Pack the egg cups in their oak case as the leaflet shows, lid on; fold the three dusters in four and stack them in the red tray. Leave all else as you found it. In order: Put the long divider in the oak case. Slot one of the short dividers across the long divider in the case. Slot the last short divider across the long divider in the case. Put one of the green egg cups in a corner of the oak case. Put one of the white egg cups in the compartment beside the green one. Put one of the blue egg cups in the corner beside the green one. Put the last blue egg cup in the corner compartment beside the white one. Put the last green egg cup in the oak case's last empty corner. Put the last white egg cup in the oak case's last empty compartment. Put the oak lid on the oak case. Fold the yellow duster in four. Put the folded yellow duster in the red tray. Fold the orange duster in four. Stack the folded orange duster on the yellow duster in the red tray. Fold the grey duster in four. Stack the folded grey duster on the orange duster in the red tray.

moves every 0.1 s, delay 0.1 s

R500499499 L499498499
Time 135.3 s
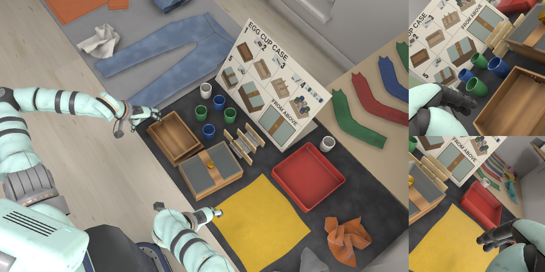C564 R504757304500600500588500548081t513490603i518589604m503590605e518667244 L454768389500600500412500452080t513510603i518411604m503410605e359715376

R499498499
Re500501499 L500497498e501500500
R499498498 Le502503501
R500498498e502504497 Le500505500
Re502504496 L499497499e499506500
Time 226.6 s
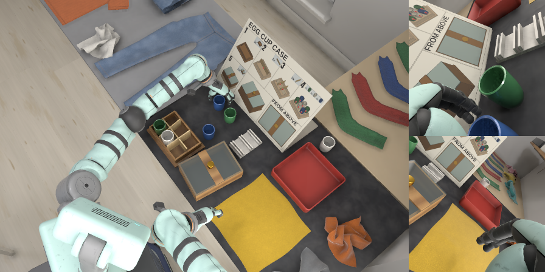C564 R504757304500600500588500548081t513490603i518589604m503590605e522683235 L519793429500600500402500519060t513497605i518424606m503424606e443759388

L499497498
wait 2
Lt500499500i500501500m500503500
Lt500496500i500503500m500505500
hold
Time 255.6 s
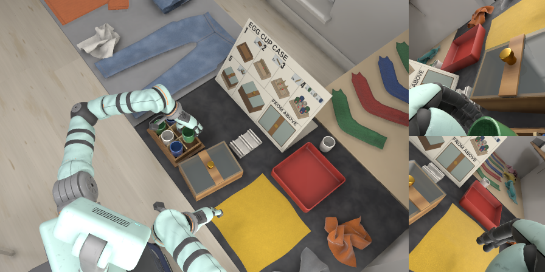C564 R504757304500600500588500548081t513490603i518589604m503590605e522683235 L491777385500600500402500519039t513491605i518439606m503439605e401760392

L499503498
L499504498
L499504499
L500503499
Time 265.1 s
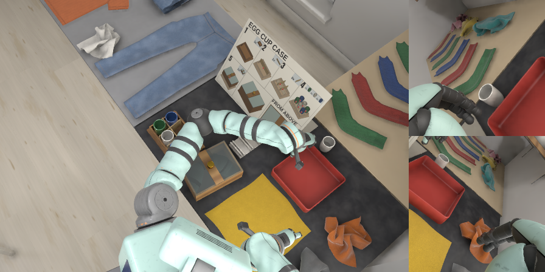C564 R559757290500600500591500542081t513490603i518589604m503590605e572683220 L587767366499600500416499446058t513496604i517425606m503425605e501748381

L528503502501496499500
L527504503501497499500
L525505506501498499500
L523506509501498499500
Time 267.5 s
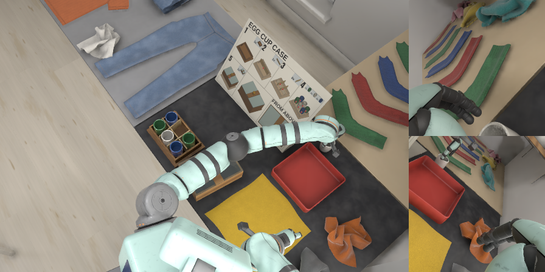C564 R559757290500600500591500542081t513490603i518589604m503590605e572683220 L620788385500600500419500441058t513496604i517425606m503425605e528752361

L498503499
L498503498
L498504498
L498504499
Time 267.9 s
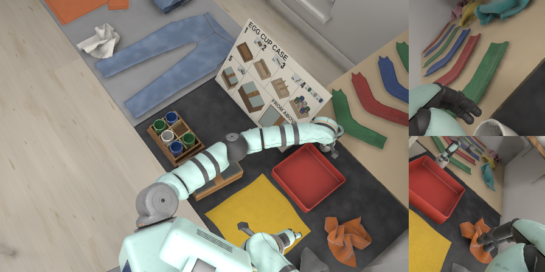C564 R559757290500600500591500542081t513490603i518589604m503590605e572683220 L620791385500600500419500441058t513496604i517425606m503425605e527753361

L498503499
hold
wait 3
Lt500496500i500502500m500504500
Lt500495500i500503500m500505500
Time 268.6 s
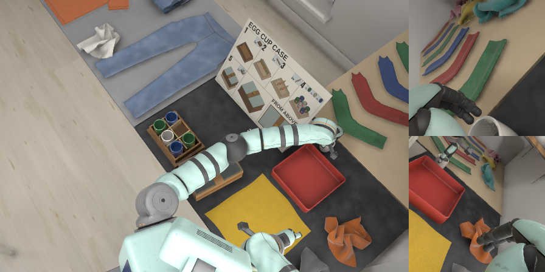C564 R559757290500600500591500542081t513490603i518589604m503590605e572683220 L620792385500600500419500441058t513496604i517425606m503425605e527754361

Lt500495500m500505500
Lt500495500i500503500m500505500
Lt500495500i500503500m500505500
Li500504500m500505500
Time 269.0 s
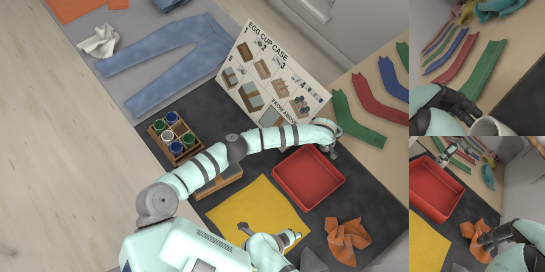C564 R559757290500600500591500542081t513490603i518589604m503590605e572683220 L620792385500600500419500441048t513491604i517429606m503432605e527754361

Lt500501500m500505500
Li501504500m500505500
Li501505500m501500500
Li500505500m500498500
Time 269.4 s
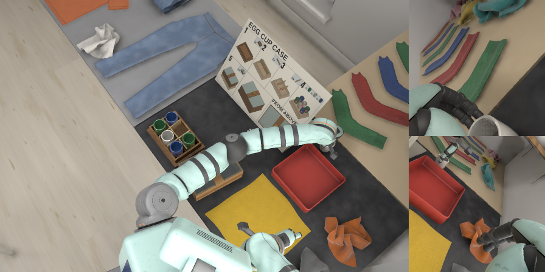C564 R559757290500600500591500542081t513490603i518589604m503590605e572683220 L620792385500600500419500441043t513491605i518433606m503437605e527754361

Li500506500m500498500
Lt500498500i500502500m500501500
Lt500493500i500504499m500503500
Lt500487499i500507498m500505499
Lt501484498i499509498m500505499
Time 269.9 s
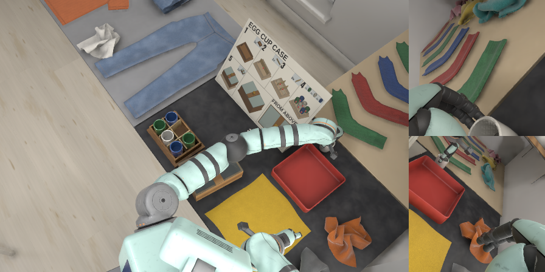C564 R559757290500600500591500542081t513490603i518589604m503590605e572683220 L620792385500600500419500441042t513491605i518437606m503436605e527754361

Lt501486498
Lt501485498i499510498m500505499
Li500511498
hold
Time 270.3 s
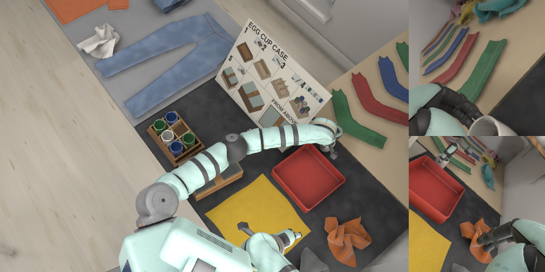C564 R559757290500600500591500542081t513490603i518589604m503590605e572683220 L620792385500600500419500441039t513489604i517437605m503438605e527754361

hold
hold
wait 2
L498493498
L498488498
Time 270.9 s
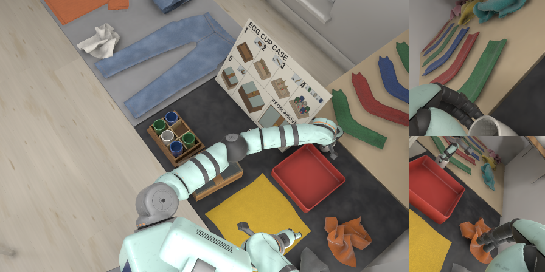C564 R559757290500600500591500542081t513490603i518589604m503590605e572683220 L620792385500600500419500441039t513489605i518437605m503438605e527754361

L498486499
L498485499
L498481498
L497477496
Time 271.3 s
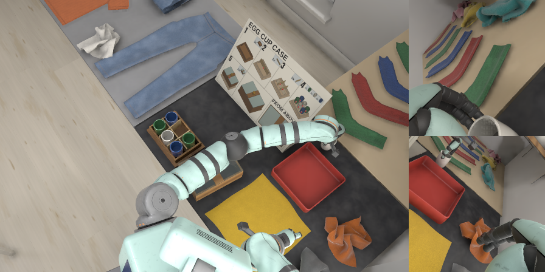C564 R559757290500600500591500542081t513490603i518589604m503590605e572683220 L620787385500600500419500441039t513489605i518437605m503438605e527752361

L496472495
L493469494
L485472490
L477479487500501500500
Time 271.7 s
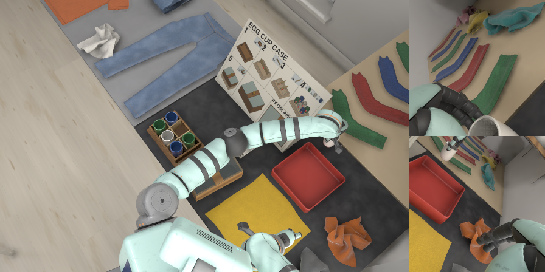C564 R559757289500600500591500542081t513490603i518589604m503590605e572683220 L617775383500600500419500441039t513489605i518437605m503438605e526748363

L470487484500502500500e478505520
L465492481
L463494480500501501500
L464494481500502501500
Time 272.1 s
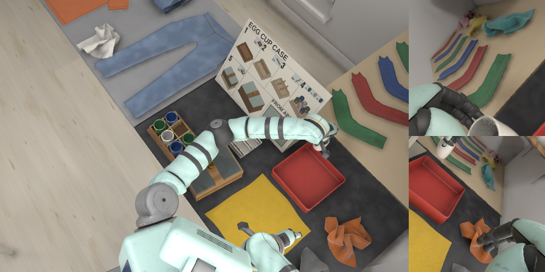C564 R559757290500600500591500542081t513490603i518589604m503590605e572683220 L604771376501600501418501442039t513489605i518437605m503438605e516750372

L464494481499502501500
L464495480
L464495481499501501500
L465495482499502501500
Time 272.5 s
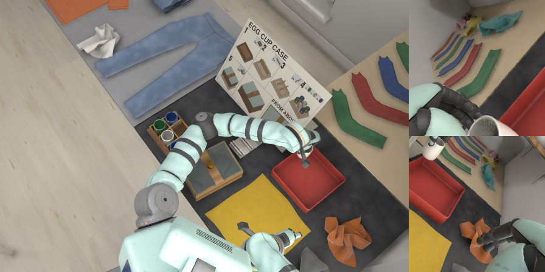C564 R559757290500600500591500542081t513490603i518589604m503590605e572683220 L589769368501600501417502444039t513489605i518437605m503438605e504751379

L465495483499502501500
L464495487499502501500
L465495494500504501500
L465496501500506501500
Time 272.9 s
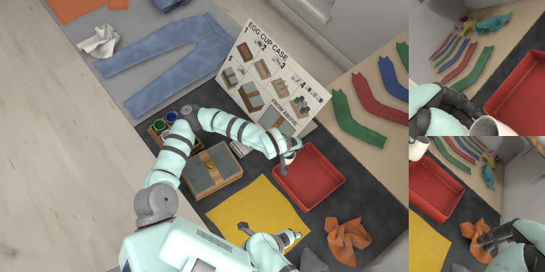C564 R559757290500600500591500542081t513490603i518589604m503590605e572683220 L574767362502600501415502447039t513489605i518437605m503438605e493748384

L465497509499508502500
L465498515499509502500
L465498518499509501500e452492503
L464498518500508500500e450488499
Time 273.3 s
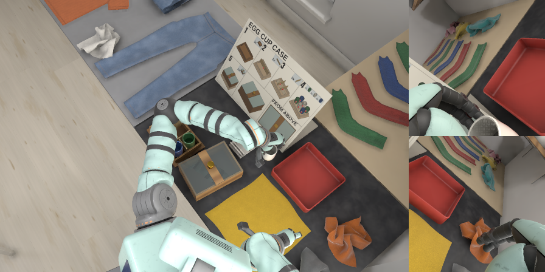C564 R559757290500600500591500542081t513490603i518589604m503590605e572683220 L558767367501600500409501458039t513489605i518437605m503438605e474743387

L464498519500508500500e450483495
L465497518500509501500e455489493
L466497517500510501500e463512493
L466497518500509501500
